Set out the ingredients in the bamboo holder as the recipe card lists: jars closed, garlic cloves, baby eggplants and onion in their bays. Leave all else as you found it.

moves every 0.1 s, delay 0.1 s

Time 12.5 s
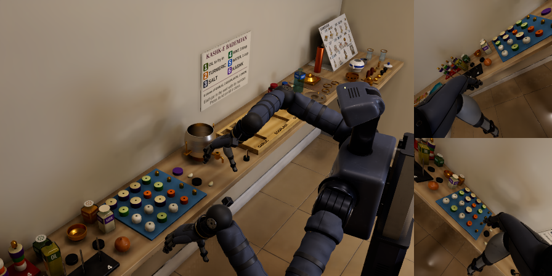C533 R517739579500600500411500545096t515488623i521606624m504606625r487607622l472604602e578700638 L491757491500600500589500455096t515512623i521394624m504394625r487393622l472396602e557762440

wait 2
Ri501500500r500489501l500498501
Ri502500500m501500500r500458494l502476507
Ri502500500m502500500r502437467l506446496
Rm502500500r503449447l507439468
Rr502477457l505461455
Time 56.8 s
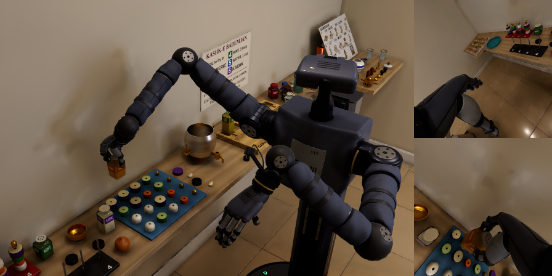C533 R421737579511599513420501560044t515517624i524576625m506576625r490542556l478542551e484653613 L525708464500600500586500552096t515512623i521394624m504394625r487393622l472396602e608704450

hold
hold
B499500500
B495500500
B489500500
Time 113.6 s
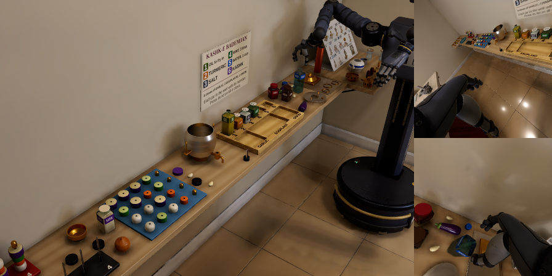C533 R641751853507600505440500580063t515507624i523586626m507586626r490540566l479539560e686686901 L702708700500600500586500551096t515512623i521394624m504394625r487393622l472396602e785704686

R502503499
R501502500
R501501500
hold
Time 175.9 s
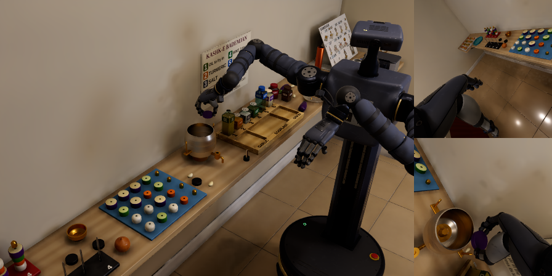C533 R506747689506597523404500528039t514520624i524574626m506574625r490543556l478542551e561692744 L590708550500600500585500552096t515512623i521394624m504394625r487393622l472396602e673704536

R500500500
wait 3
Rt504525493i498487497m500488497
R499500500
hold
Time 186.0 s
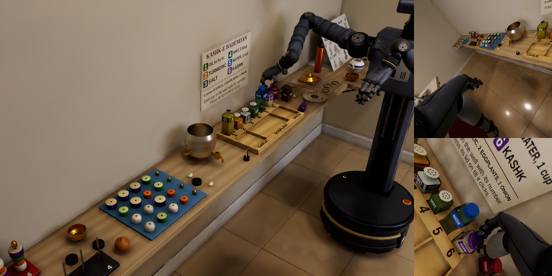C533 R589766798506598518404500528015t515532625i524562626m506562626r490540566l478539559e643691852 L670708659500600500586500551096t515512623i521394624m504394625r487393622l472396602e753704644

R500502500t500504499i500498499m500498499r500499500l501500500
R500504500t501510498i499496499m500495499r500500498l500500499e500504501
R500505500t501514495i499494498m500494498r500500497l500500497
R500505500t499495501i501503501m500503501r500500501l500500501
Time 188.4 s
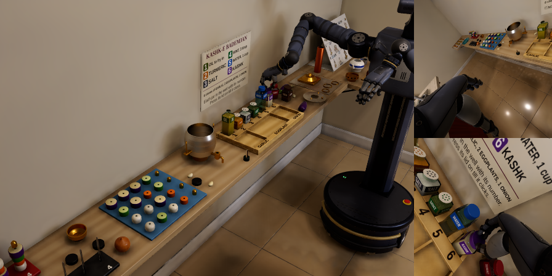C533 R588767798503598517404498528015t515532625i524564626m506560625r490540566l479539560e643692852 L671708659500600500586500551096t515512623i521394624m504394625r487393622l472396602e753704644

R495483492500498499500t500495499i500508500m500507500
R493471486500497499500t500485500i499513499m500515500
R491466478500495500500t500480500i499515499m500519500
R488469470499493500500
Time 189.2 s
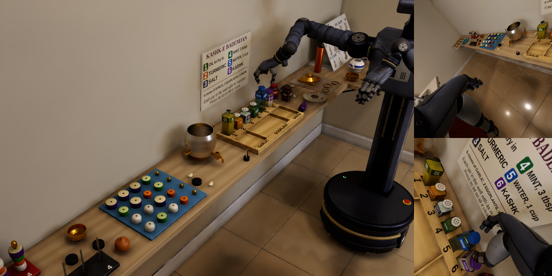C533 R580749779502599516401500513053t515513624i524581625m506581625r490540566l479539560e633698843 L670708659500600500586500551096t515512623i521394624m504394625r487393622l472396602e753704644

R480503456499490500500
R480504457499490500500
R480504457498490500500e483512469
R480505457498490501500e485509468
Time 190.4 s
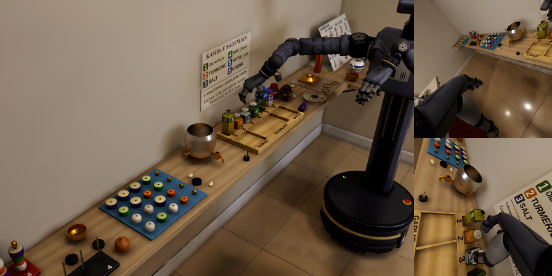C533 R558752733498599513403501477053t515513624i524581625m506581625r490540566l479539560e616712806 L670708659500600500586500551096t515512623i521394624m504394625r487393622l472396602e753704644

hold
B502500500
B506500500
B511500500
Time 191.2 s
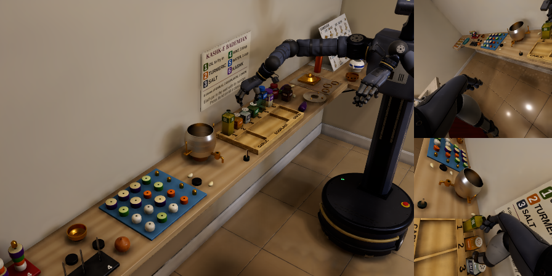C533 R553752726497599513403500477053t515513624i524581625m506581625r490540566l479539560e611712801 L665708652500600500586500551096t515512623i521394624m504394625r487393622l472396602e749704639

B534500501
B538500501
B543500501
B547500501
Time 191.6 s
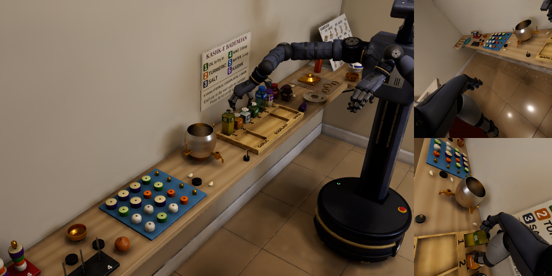C533 R544752713497599513403500476053t515513624i524581625m506581625r490540566l479539560e602712789 L656708640500600500586500551096t515512623i521394624m504394625r487393622l472396602e740704627

B550500501
B554500501
B557500501
B560500501
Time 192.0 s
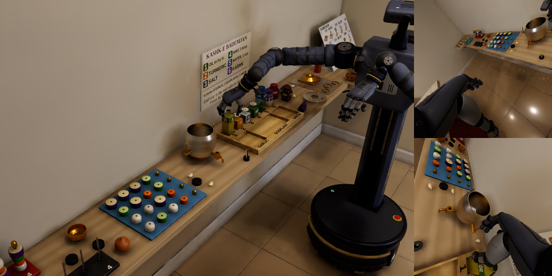C533 R530752694497599513403500476053t515513624i524581625m506581625r490540566l479539560e588712771 L642708621500600500586500551096t515512623i521394624m504394625r487393622l472396602e727704609

B563500501
B565500501
B567500501
B569500501
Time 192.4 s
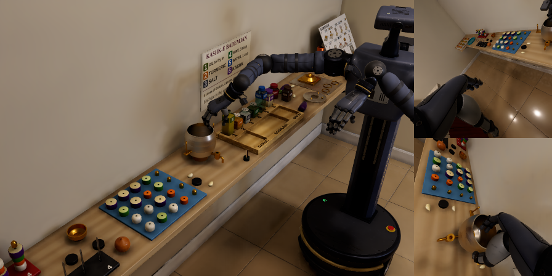C533 R513752671497599513403500476053t515513624i524581625m506581625r490540566l479539560e571712749 L625708598500600500586500551096t515512623i521394624m504394625r487393622l472396602e710704587

B571500501
B572500502
B573500502
B573500501
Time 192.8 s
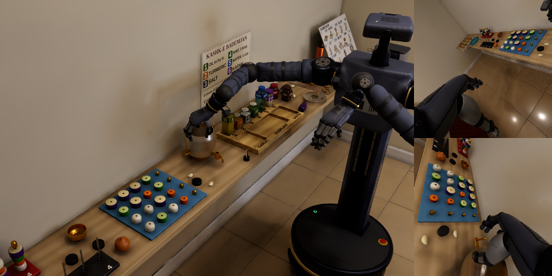C533 R494752645497599513403501476053t515513624i524581625m506581625r490540566l479539560e552712723 L606708573500600500586500552096t515512623i521394624m504394625r487393622l472396602e692704562

B573500501
B573500502
B573500502
B572500501
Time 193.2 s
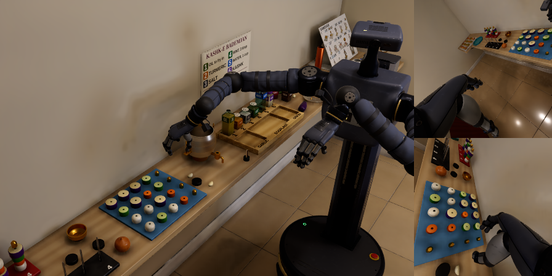C533 R474752618497599513403501475053t515513624i524581625m506581625r490540566l479539560e532712697 L587708547500600500585500552096t515512623i521394624m504394625r487393622l472396602e672704536

B571500501
B569500501
B568500501
B566500502
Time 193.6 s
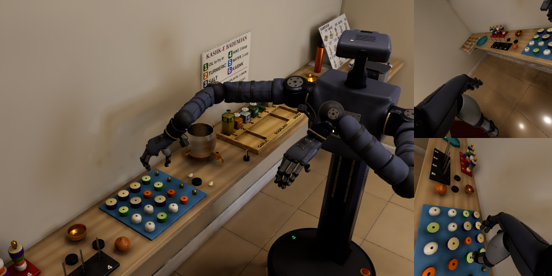C533 R455753592497599513403501475053t515513624i524581625m506581625r490540566l479539560e513712671 L568708521500600500585500552096t515512623i521394624m504394625r487393622l472396602e654704511

B563500502
B560500501
B558500501
B555500501
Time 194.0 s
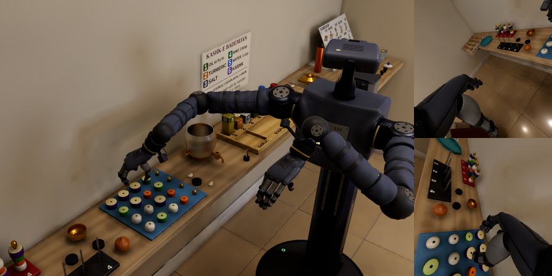C533 R439753569497599513403501475053t515513624i524581625m506581625r490540566l479539560e496712647 L552708498500600500585500553096t515512623i521394624m504394625r487393622l472396602e637704488

B551500501
B547500501
B544500501
B540500501
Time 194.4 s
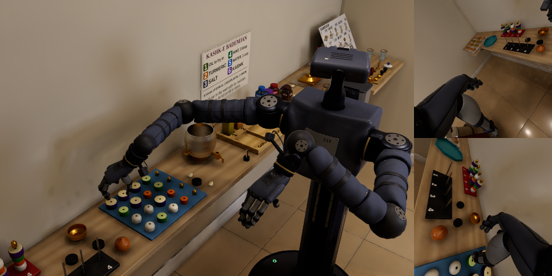C533 R426753551497599513403501474053t515513624i524581625m506581625r490540566l479539560e482712628 L539708480500600500585500553096t515512623i521394624m504394625r487393622l472396602e624704470

B535500500
B530500500
B526500500
B522500501
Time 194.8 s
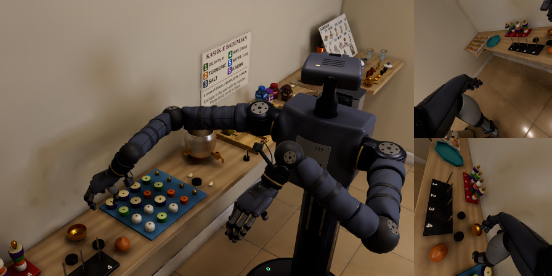C533 R417753538497599513403501474053t515513624i524581625m506581625r490540566l479539560e473712615 L530709468500600500585500553096t515512623i521394624m504394625r487393622l472396602e615704457

B517500501
B512500500
B507500500
hold
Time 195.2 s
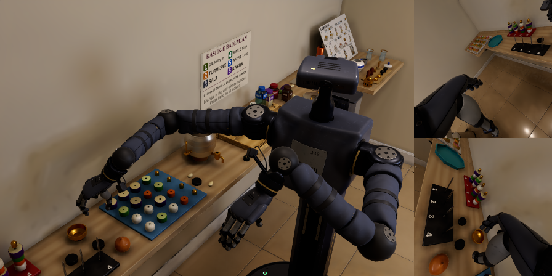C533 R413753532497599513403501474053t515513624i524581625m506581625r490540566l479539560e468712609 L527709462500600500585500553096t515512623i521394624m504394625r487393622l472396602e610704450

hold
hold
hold
hold
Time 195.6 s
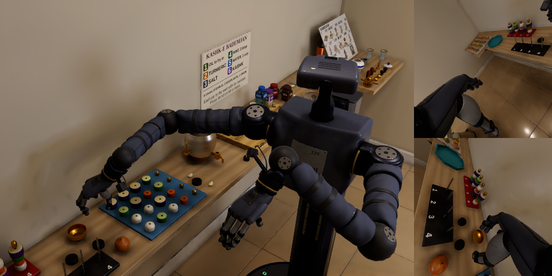C533 R413752532497599513403500474053t515513624i524581625m506581625r490540566l479539560e468712608 L527708462500600500585500553096t515512623i521394624m504394625r487393622l472396602e610704450

R499511501
R497522503
R496531505
R495538505
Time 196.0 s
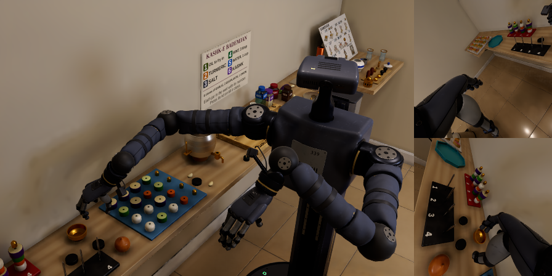C533 R412759533497599513403501474053t515513624i524581625m506581625r490540566l479539560e468713609 L527708462500600500585500553096t515512623i521394624m504394625r487393622l472396602e610704450

R495541505
R495540505499500500500
R495537505
R496533504
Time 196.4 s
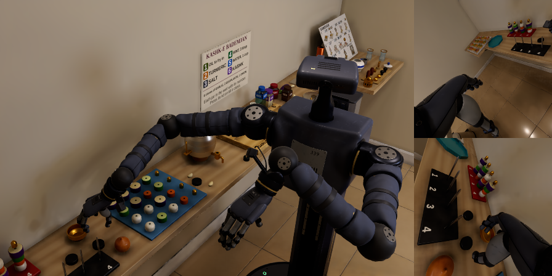C533 R410777536497599512403501474053t515513624i524581625m506581625r490540566l479539560e469717609 L527708462500600500585500553096t515512623i521394624m504394625r487393622l472396602e610704450

R497524503
R498515502
R500508501
R500504500
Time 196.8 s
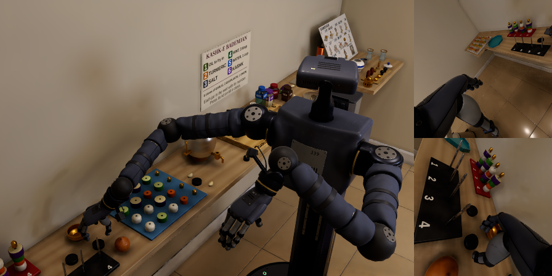C533 R408786537497599512403501474053t515513624i524581625m506581625r490540566l479539560e469721608 L527708462500600500585500553096t515512623i521394624m504394625r487393622l472396602e610704450

hold
hold
R500500500
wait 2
R501506500500500501500
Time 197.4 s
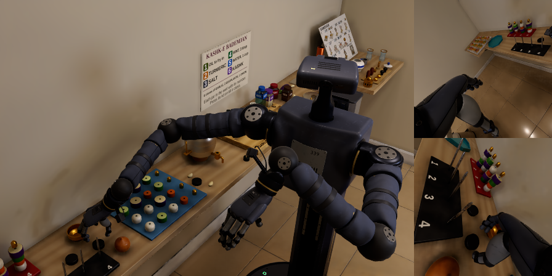C533 R408787537497599512403500474053t515513624i524581625m506581625r490540566l479539560e469721608 L527708462500600500585500553096t515512623i521394624m504394625r487393622l472396602e610704450

R500513500
R500517500
R500518500
R500514500499500500500
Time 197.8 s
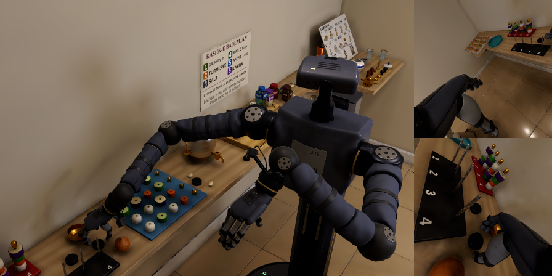C533 R408793537497599512403500474053t515513624i524581625m506581625r490540566l479539560e470723607 L527708462500600500585500553096t515512623i521394624m504394625r487393622l472396602e610704450

R500509500
R500504500
hold
hold
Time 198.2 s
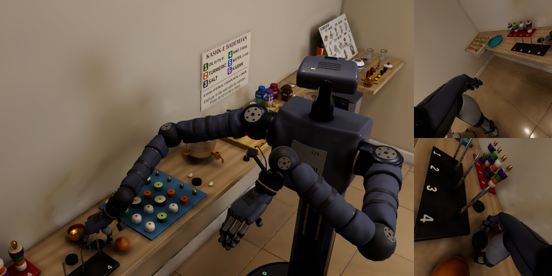C533 R408796537496599511403499474053t515513624i524581625m506581625r490540566l479539560e470725606 L527708462500600500585500553096t515512623i521394624m504394625r487393622l472396602e610704450

Rt500505500i500496500m500496500
Rt500506500i500495500
Ri500495500m500495500
Rt500504500i500495500m500495500
Rt500504500i500495500m500496500
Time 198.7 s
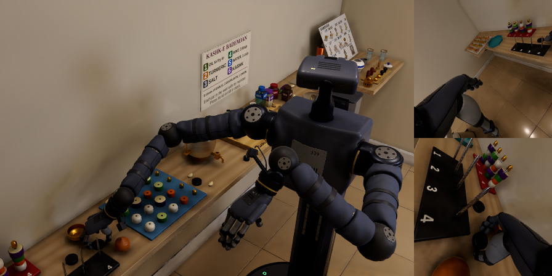C533 R408796536496599511403499474043t515518624i524576625m506576625r490540566l479539560e470725606 L527708462500600500585500553096t515512623i521394624m504394625r487393622l472396602e610704450

Ri500495500m500496500
Rt500499500i500495500m500499500
Ri500495500m500501500
Rt500501500i500499500m500499500
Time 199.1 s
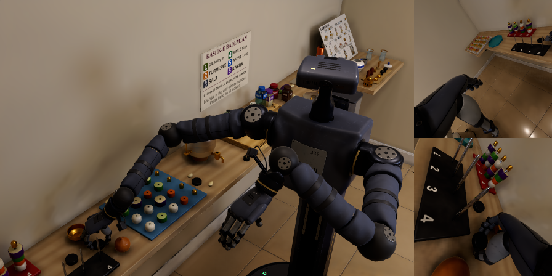C533 R408796536496599511403499474039t515518624i524571626m506573625r490540566l479539560e470725606 L527708462500600500585500553096t515512623i521394624m504394625r487393622l472396602e610704450

Rt501513498i499496499m500495499r500501498l500500499
Rt502523495i499492498m500490497r500500497l501500497
Rt502523494i499490497m500490497
Rt501517496i499492498m500492498r500500497l501501497
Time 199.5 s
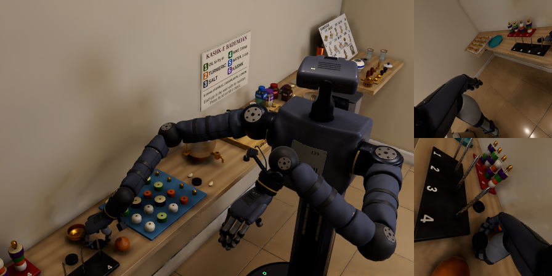C533 R408796536496599511403499474035t515521624i524571625m506572625r490540564l479539558e470725606 L527708462500600500585500553096t515512623i521394624m504394625r487393622l472396602e610704450

Rr500500497l501500497
Rr500500497
Rr500500497l500500498
hold
R501499500r500501497l500500498
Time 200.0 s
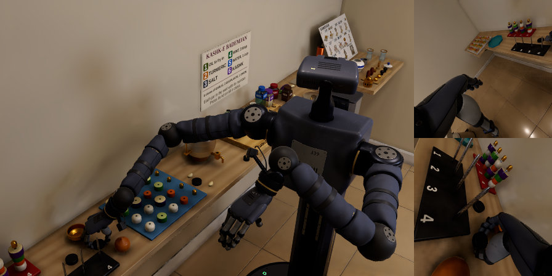C533 R408796536496599511403500474035t515522624i524571625m506573625r491540560l479540554e470725606 L527708462500600500585500553096t515512623i521394624m504394625r487393622l472396602e610704450

R501491502
R502481504500501500500l500501498
R506475512500502500500m500491497r499501499
R511475523500503500500
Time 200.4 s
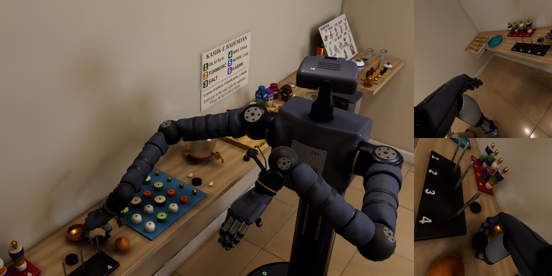C533 R409791538496599511403499475035t515522624i524571625m506573625r491541557l479540552e470723608 L527708462500600500585500553096t515512623i521394624m504394625r487393622l472396602e610704450

R515474533500505500500
R519474540500506500500t501519496i499490498m499490497r500501499l500501499
R520474542500507500500t501522495i499489498m499489497
R520474542501507499500t502524493i499488497m500488496r500501499
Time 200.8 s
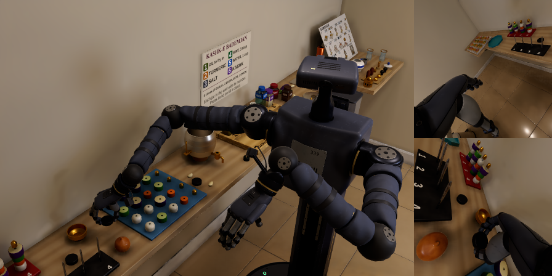C533 R416780553497599511402499482035t515522624i524571625m506572625r490542556l478541551e472714623 L527708462500600500585500553096t515512623i521394624m504394625r487393622l472396602e610704450

R520474542501506499500m500488496r500501499
R520474543500506499500
R521474543500507499500
R521473543500507499500
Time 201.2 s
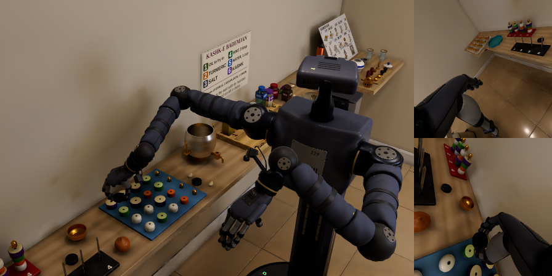C533 R424768572498599512400499492034t515522624i524570625m506572625r490543556l478542551e480702639 L527708462500600500585500553096t515512623i521394624m504394625r487393622l472396602e610704450

R520473543500507500500e530473531
R519474542500507500500
R519476539500506499500
R517479534501505499500t501520495i498490498m500490497
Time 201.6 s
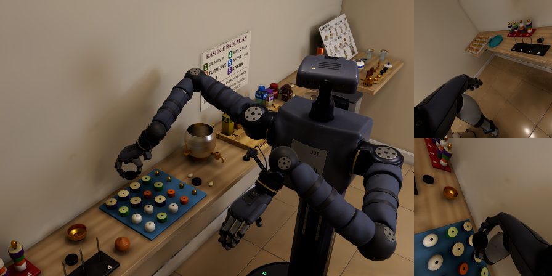C533 R433756591499599511400499503034t515522624i524570625m506572625r490543556l478542551e493690653 L527708462500600500585500553096t515512623i521394624m504394625r487393622l472396602e610704450

R513483527501504499500t501518496i498491498m500491497
R508488519500503500500t501516496i499492498
R504494509
Ri499492498
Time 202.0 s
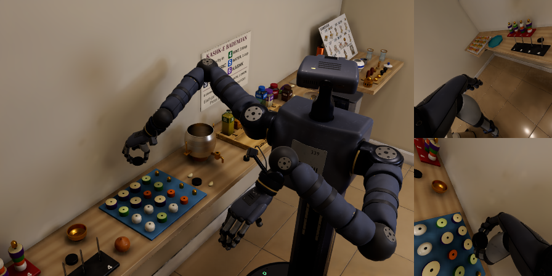C533 R438750602500599512400499508035t515521624i524571625m506572625r490543556l478542551e504682661 L527708462500600500585500553096t515512623i521394624m504394625r487393622l472396602e610704450

R500500500
hold
hold
R500500500 B497500500
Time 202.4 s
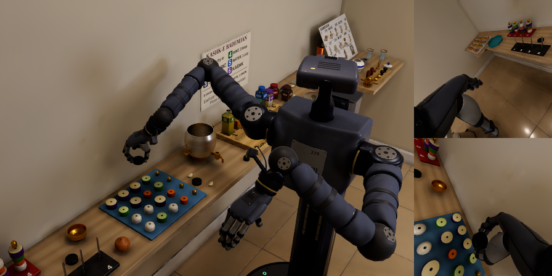C533 R438750602500599512400499508035t515521624i524570625m506572625r490543556l478542551e505682661 L527708462500600500585500553096t515512623i521394624m504394625r487393622l472396602e610704450

B491500500
B485500500
B479500500
B473500500
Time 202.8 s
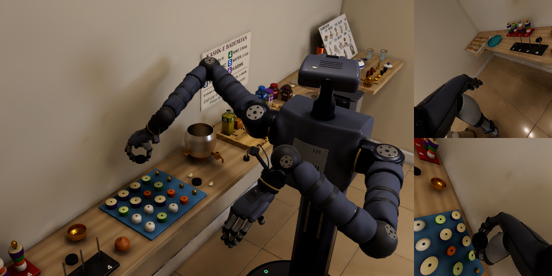C533 R441750605500599512400499508035t515521624i524570625m506572625r490543556l478542551e507682664 L529709466500600500585500553096t515512623i521394624m504394625r487393622l472396602e612704453

B467500499
B462500499
B457500499
B452500500
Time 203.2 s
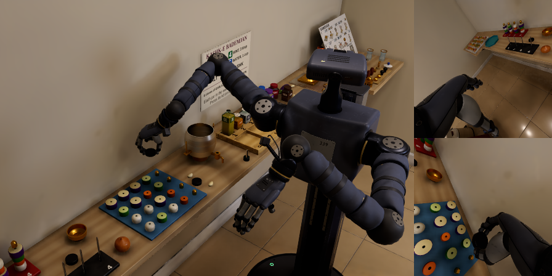C533 R450750618500599512400499508035t515521624i524570625m506572625r490543556l478542551e516682675 L538709478500600500585500553096t515512623i521394624m504394625r487393622l472396602e620704464

B448500499
B444500499
B440500499
B437500499
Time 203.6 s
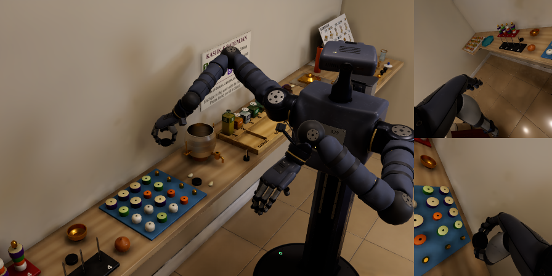C533 R464750637500599512400499509035t515521624i524570625m506572625r490543556l478542551e529682694 L552708498500600500585500553096t515512623i521394624m504394625r487393622l472396602e634704483

B434500499
B432500499
B430500499
B429500499
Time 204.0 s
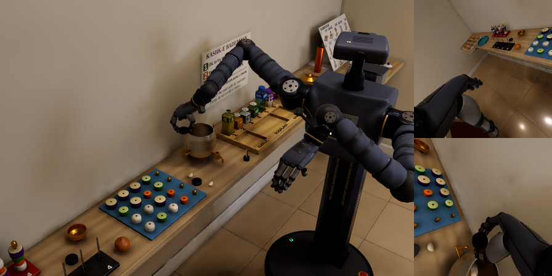C533 R482750662500599512400499509035t515521624i524570625m506572625r490543556l478542551e547682718 L570708522500600500585500553096t515512623i521394624m504394625r487393622l472396602e651704506

B428500499
B428500499
B429500499
B430500499
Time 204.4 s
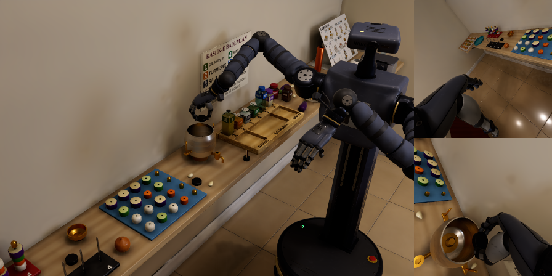C533 R501750688500599512400499509035t515521624i524570625m506572625r490543556l478542551e566682744 L589708548500600500585500553096t515512623i521394624m504394625r487393622l472396602e669704532

B431500499
B433500499
B436500500
B439500500
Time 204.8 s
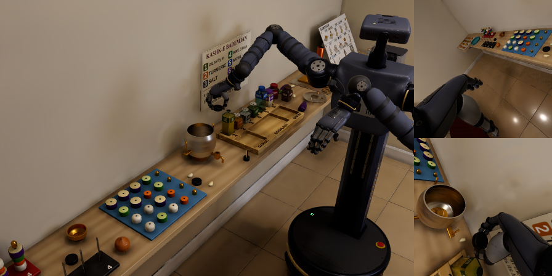C533 R520750713500599512400499509035t515521624i524570625m506572625r490543556l478542551e585682769 L606708573500600500585500552096t515512623i521394624m504394625r487393622l472396602e687704556

B442500499
B446500499
B450500499
B455500499
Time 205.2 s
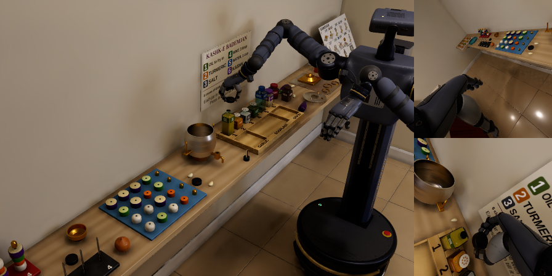C533 R535750734500599512400499509035t515521624i524570625m506572625r490543556l478542551e600682790 L621708593500600500585500552096t515512623i521394624m504394625r487393622l472396602e703704577

B460500499
B465500500
B470500500
B476500500
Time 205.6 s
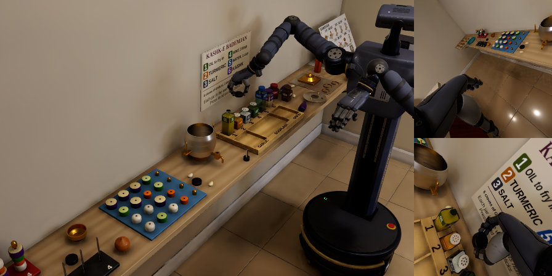C533 R545750748500599512400499510035t515521624i524570625m506572625r490543556l478542551e612682804 L632708607500600500585500552096t515512623i521394624m504394625r487393622l472396602e713704592

B483500500
B489500500
B494500500
hold
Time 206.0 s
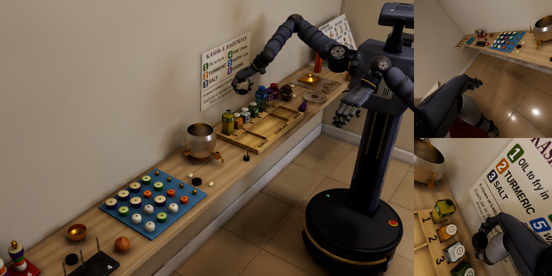C533 R549750753500599512400499510035t515521624i524570625m506572625r490543556l478542551e617682811 L636708613500600500585500552096t515512623i521394624m504394625r487393622l472396602e718704598

hold
hold
hold
hold
R503509500
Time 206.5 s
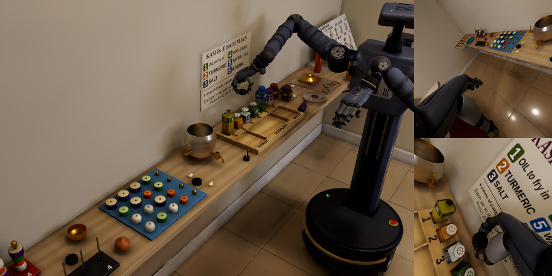C533 R549750753500599512400499510035t515521624i524570625m506572625r490543556l478542551e617682811 L636708612500600500585500552096t515512623i521394624m504394625r487393622l472396602e719704599

R505519499
R507527499
R508531499500499500500
R508529500
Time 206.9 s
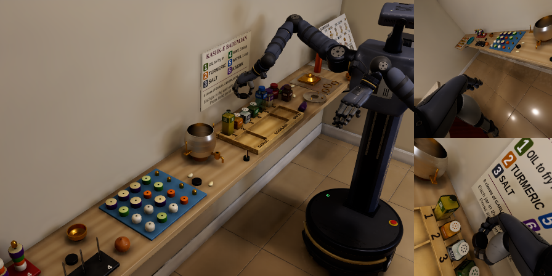C533 R551757753500599512400499510035t515521624i524570625m506572625r490543556l478542551e616682811 L636708612500600500585500552096t515512623i521394624m504394625r487393622l472396602e719704599

R507525500
R505517499
R503509499
R502505500
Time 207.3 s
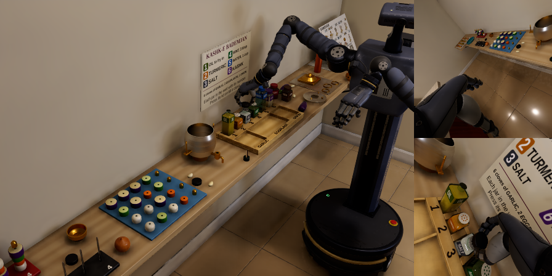C533 R554768753500599512400499509035t515521624i524570625m506572625r490543556l478542551e613683809 L636708612500600500585500552096t515512623i521394624m504394625r487393622l472396602e719704599

R501503500
R501502500
hold
R500501500
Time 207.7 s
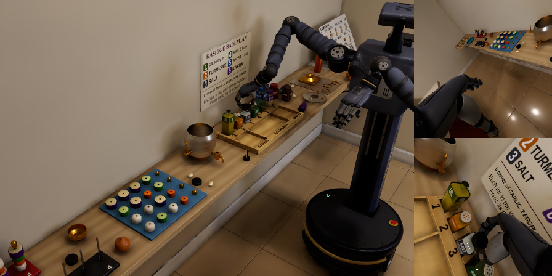C533 R555770753500599512400499509035t515521624i524570625m506572625r490543556l478542551e612684809 L636708612500600500585500552096t515512623i521394624m504394625r487393622l472396602e719704599

hold
hold
hold
R500501500
R500503500
